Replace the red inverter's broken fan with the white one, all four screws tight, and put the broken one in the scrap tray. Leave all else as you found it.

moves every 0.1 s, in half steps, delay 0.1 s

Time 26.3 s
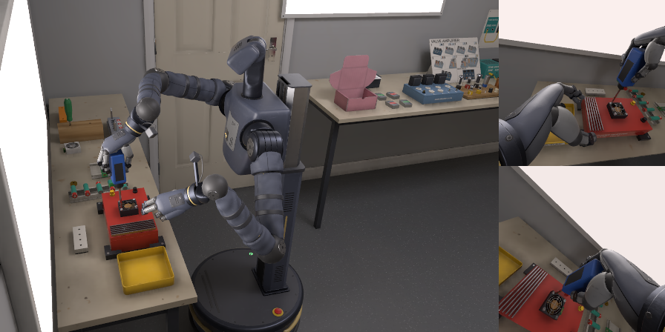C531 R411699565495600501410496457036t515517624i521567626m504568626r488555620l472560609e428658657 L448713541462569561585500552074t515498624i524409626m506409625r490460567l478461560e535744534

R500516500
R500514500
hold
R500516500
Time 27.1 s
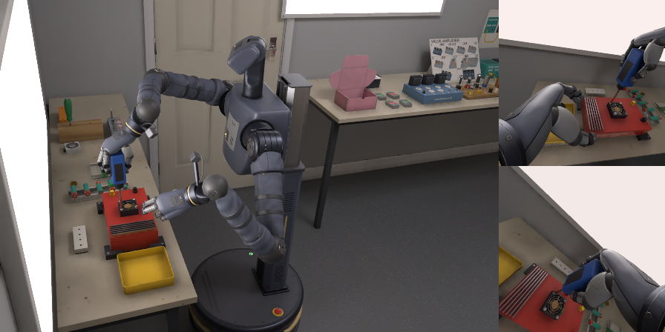C531 R411700565495600500410496457036t516517624i521567626m504567626r488555620l472560609e428659657 L449713541462569561585500552074t515498624i524409626m506409625r490460567l478461560e535744534

hold
hold
hold
hold
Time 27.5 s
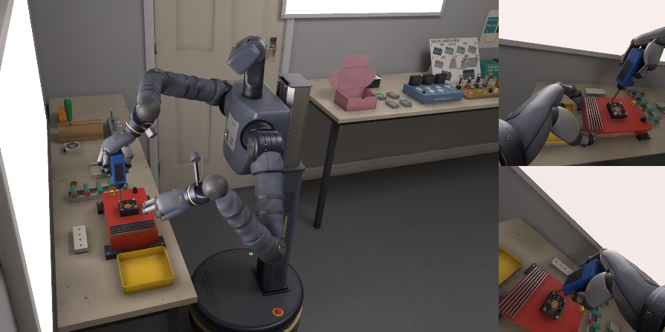C531 R411700565495600500410496457036t516517624i521567626m504567626r488555620l472560609e428659657 L449713541462569561585500552074t515498624i524409626m506409625r490460567l478461560e535744534

hold
hold
hold
hold
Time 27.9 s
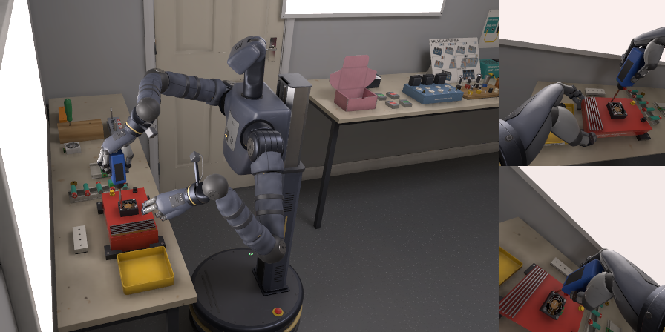C531 R411699565495600500410496457036t516517624i521567626m504567626r488555620l472560609e428659657 L449713541462569561585500552074t515498624i524409626m506409625r490460567l478461560e535744534

hold
hold
R500518500
hold
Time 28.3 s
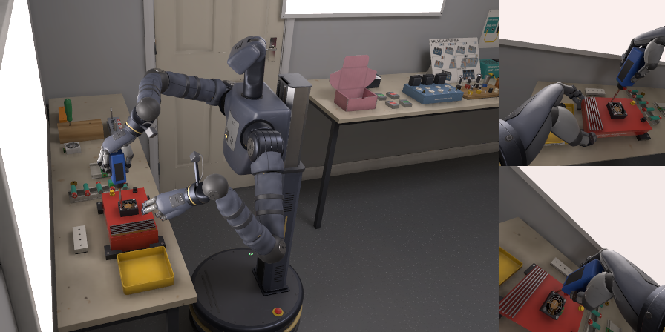C531 R411699565495600500410496457036t516517624i521567626m504567626r488555620l472560609e428659657 L449713541462569561585500552074t515498624i524409626m506409625r490460567l478461560e535744534

hold
hold
hold
hold
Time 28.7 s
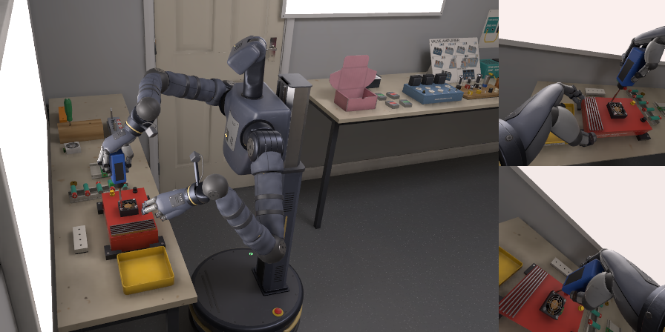C531 R411699565495600500410496457036t516517624i521567626m504567626r488555620l472560609e428658657 L449713541462569561585500552074t515498624i524409626m506409625r490460567l478461560e535744534

hold
hold
hold
hold
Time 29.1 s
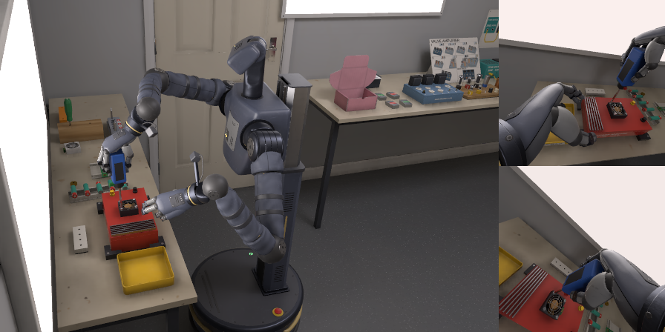C531 R411699565495600500410496457036t516517624i521567626m504567626r488555620l472560609e428658657 L449713541462569561585500552074t515498624i524409626m506409625r490460567l478461560e535744534

R498518498
hold
hold
hold
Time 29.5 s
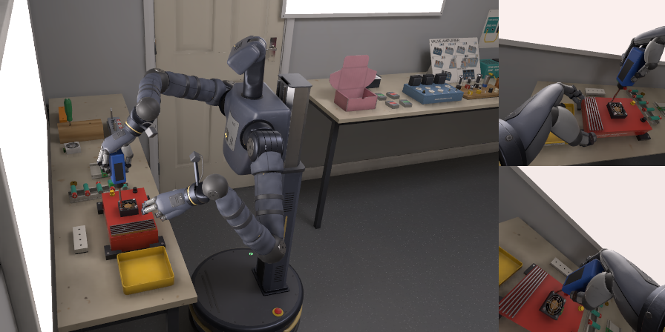C531 R411699565495600500410496457036t516517624i521567626m504567626r488555620l472560609e428659657 L449713541462569561585500552074t515498624i524409626m506409625r490460567l478461560e535744534

hold
R500504500
R500492500
R500480500
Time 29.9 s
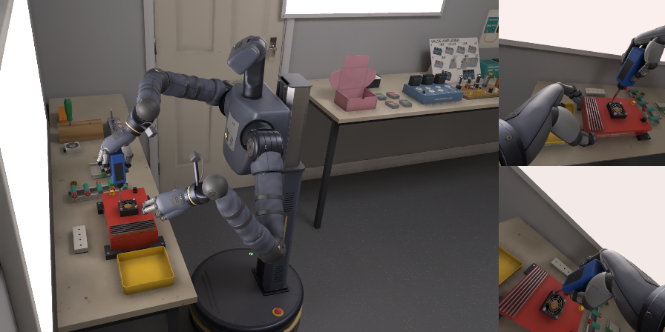C531 R411699565496600501410497457036t516517624i521567626m504567626r488555620l472560609e429658657 L448713541462569561585500552074t515498624i524409626m506409625r490460567l478461560e535744534

R500470506
R497476524
R489490540498500502500
R481498551
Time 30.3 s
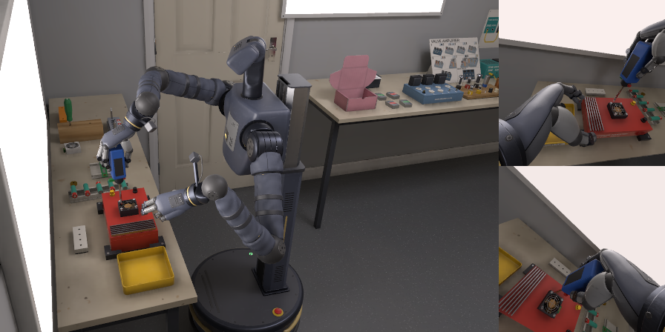C531 R411695567496600501410497457036t516517624i521567626m504567626r488555620l472560609e428657659 L448713541462569562585500552074t515498624i524409626m506409625r490460567l478461560e535744534

R481502551e477494549
R489508532
R498514512
R502512502
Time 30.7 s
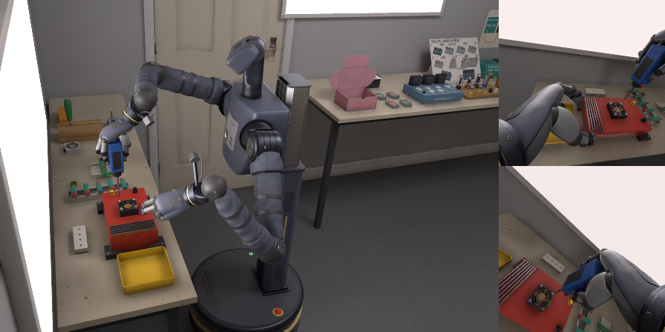C531 R407696577495600500410496457036t516517624i521567626m504567626r488555620l472560609e423656668 L448713541463569562585499552074t515498624i524409626m506409625r490460567l478461560e535744534

R500504500
hold
hold
hold
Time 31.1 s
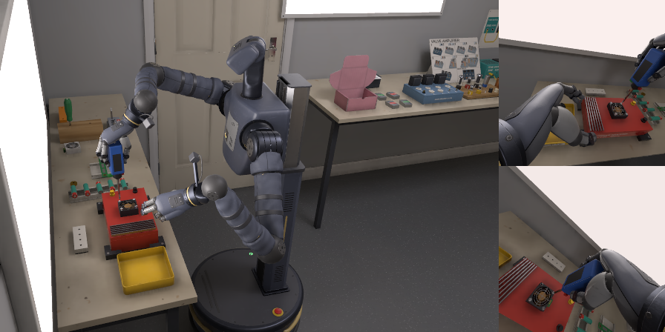C531 R407698577495600500410496457036t516517624i521567626m504567626r488555620l472560609e423657669 L448713541463569562585499552074t515498624i524409626m506409625r490460567l478461560e535744534

R500504500
R500510498
R500512500
R500510500
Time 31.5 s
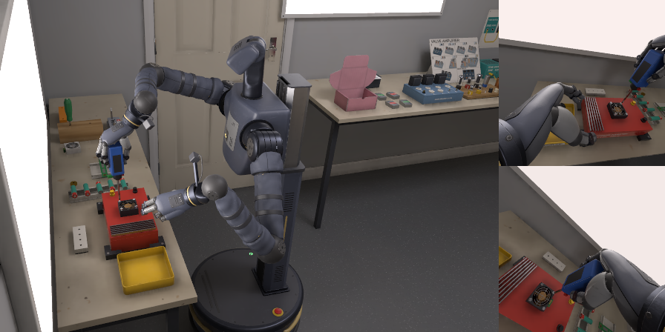C531 R407699577495600500410496457036t516517624i521567626m504567626r488555620l472560609e423658668 L448713541463569562585499552074t515498624i524409626m506409625r490460567l478461560e535744534

R500512502
R500514502
R500516500
hold
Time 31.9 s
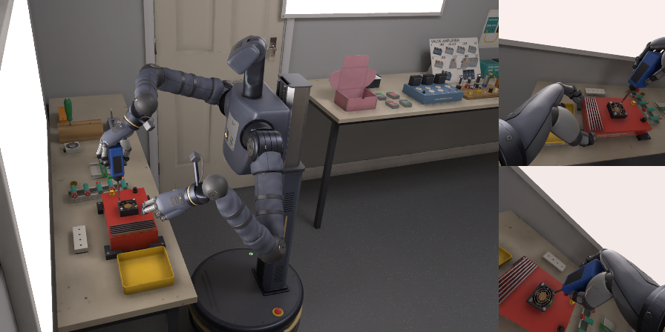C531 R407700577495600500410495457036t516517624i521567626m504567626r488555620l472560609e422658669 L449713541462569561585500552074t515498624i524409626m506409625r490460567l478461560e536744534

hold
hold
hold
hold
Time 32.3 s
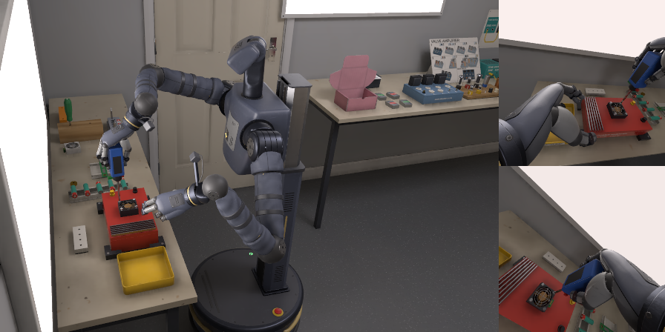C531 R407700577495600500410495457036t516517624i521567626m504567626r488554620l472560609e422659668 L449713541462569561585500552074t515498624i524409626m506409625r490460567l478461560e535744534

R498516500
hold
hold
hold
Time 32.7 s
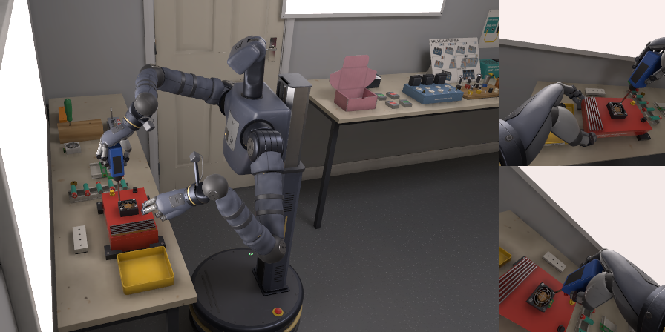C531 R407700577495600500410495457036t516517624i521567626m504567626r488554620l472560609e422659668 L449713541462569561585500552074t515498624i524409626m506409625r490460567l478461560e536744534

hold
hold
hold
hold
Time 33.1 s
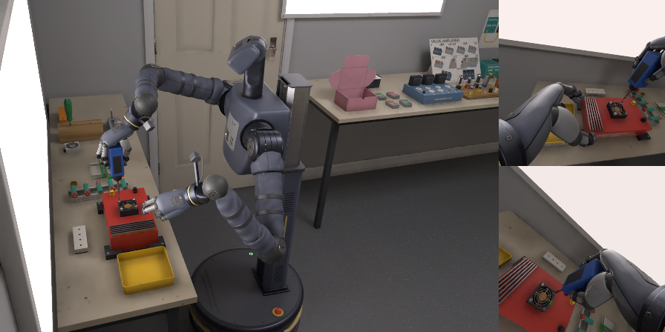C531 R407700577495600500410495457036t516517624i521567626m504567626r488554620l472560609e422659668 L449713541462569561585500552074t515498624i524409626m506409625r490460567l478461560e535744534

hold
hold
R500518500
hold
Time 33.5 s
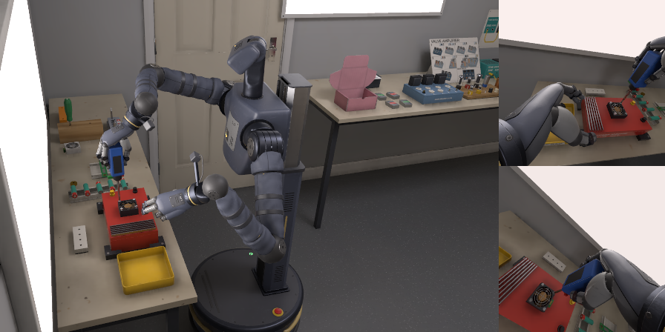C531 R407700577495600500410495457036t516517624i521567626m504567626r488554620l472560609e422659668 L449713541462569561585500552074t515498624i524409626m506409625r490460567l478461560e535744534

R498518500
hold
hold
hold
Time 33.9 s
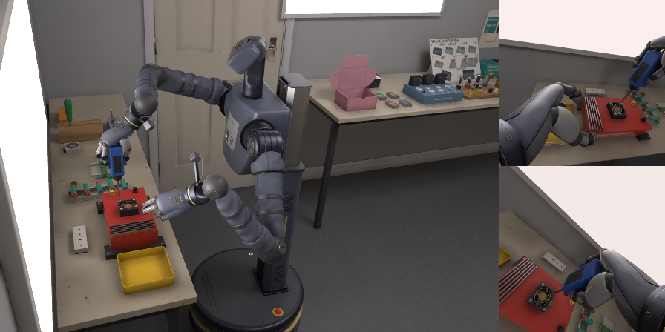C531 R407699577495600500410495457036t516517624i521567626m504567626r488554620l472560609e423658668 L449713541462569561585500552074t515498624i524409626m506409625r490460567l478461560e535744534

hold
hold
hold
hold
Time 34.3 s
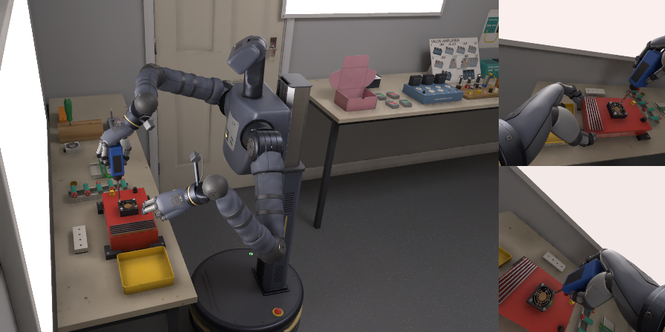C531 R407699577495600500410495457036t516517624i521567626m504567626r488554620l472560609e423658668 L449713541462569561585500552074t515498624i524409626m506409625r490460567l478461560e535744534

R498520500
hold
hold
R500520500
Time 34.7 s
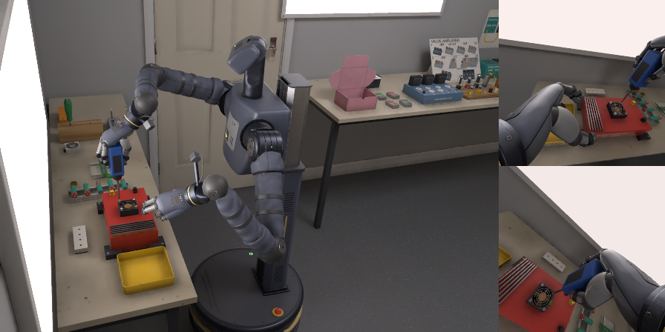C531 R407699577495600500410495457036t516517624i521567626m504567626r488554620l472560609e423658668 L449713541462569561585500552074t515498624i524409626m506409625r490460567l478461560e535744534

hold
hold
hold
hold
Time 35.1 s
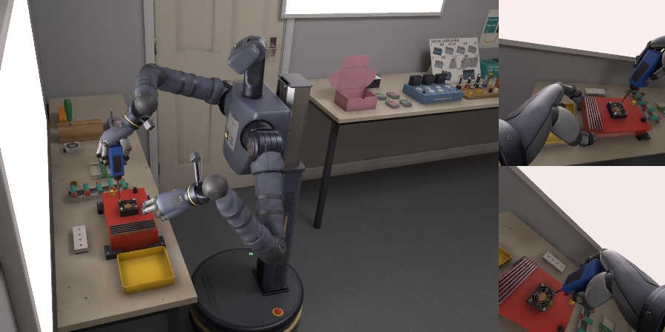C531 R407699577495600500410495457036t516517624i521567626m504567626r488554620l472560609e423658668 L449713541462569561585500552074t515498624i524409626m506409625r490460567l478461560e535744534

hold
R500506500
R500492500
R500480500
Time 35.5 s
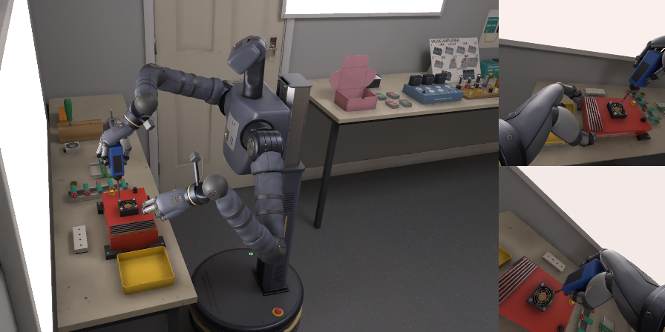C531 R407699577495600500410495457036t516517624i521567626m504567626r488554620l472560609e423658668 L448713541462569561585500552074t515498624i524409626m506409625r490460567l478461560e535744534

R506470504t503541486r500499500
R524476511
R538488517
R547498521r500501500
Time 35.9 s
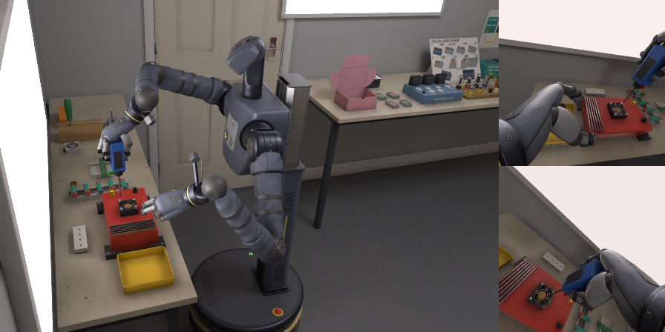C531 R409695578495600500410496457036t516517624i521567626m504567626r488555620l472560609e423656669 L448713541463569562585499552074t515498624i524409626m506409625r490460567l478461560e535744534

R545502519
R530508513e500494506
R514516506500500500500r501498499e500498502
R504512502
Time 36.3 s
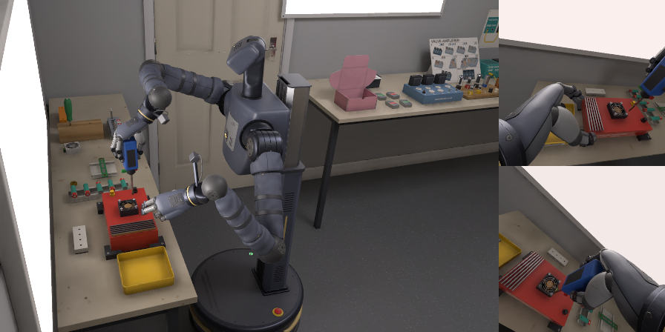C531 R418696581495600500410495457036t516517624i521567626m504567626r488555620l472560609e423655671 L448713541463569562585499552074t515498624i524409626m506409625r490460567l478461560e535744534

hold
hold
hold
R500498500
R500504498
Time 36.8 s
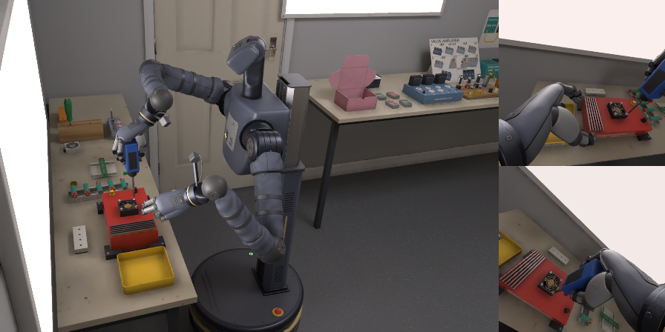C531 R419698581495600500410495457036t516517624i521567626m504567626r488555620l472560609e423655671 L448713541463569562585499552074t515498624i524409626m506409625r490460567l478461560e535744534

R500510498
R500512500
R502512500
R502512500
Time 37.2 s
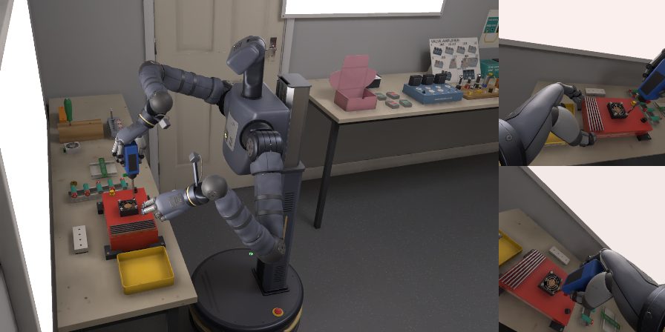C531 R419700581495600500410495457036t517517624i521567626m504567626r488555620l472560609e422656671 L448713541463569562585499552074t515498624i524409626m506409625r490460567l478461560e535744534

R502514502
R500516502
R498514500
hold
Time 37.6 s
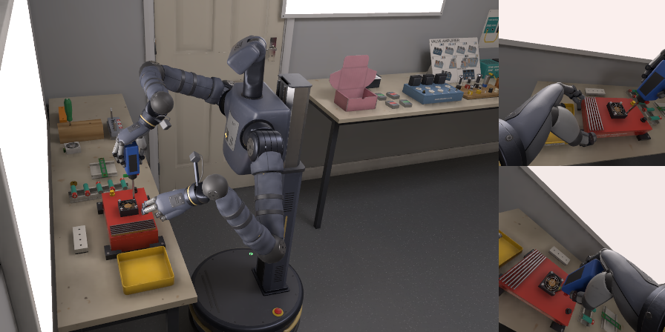C531 R419700581494600499410495457036t517517624i521567626m504567626r488554619l472560609e422657671 L448713541462569561585500552074t515498624i524409626m506409625r490460567l478461560e535744534

R500516500
hold
hold
hold
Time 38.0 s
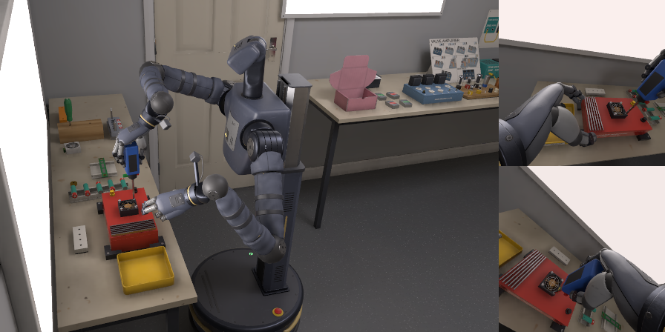C531 R419700581494600499410495457036t517517624i521567626m504567625r488554619l472560609e422657671 L449713541462569561585500552074t515498624i524409626m506409625r490460567l478461560e535744534

hold
hold
hold
hold
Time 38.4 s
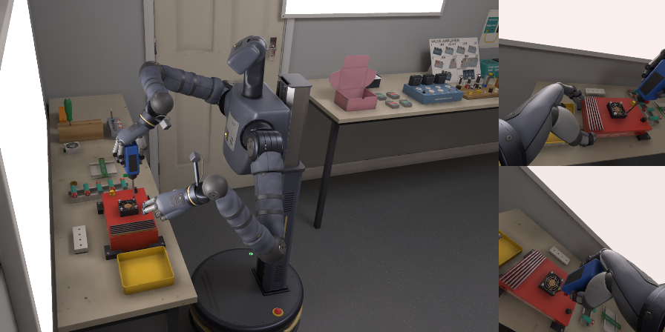C531 R419700581494600499410495457036t517517624i521567626m504567625r488554619l472560609e422657671 L449713541462569561585500552074t515498624i524409626m506409625r490460567l478461560e535744534

hold
hold
hold
hold
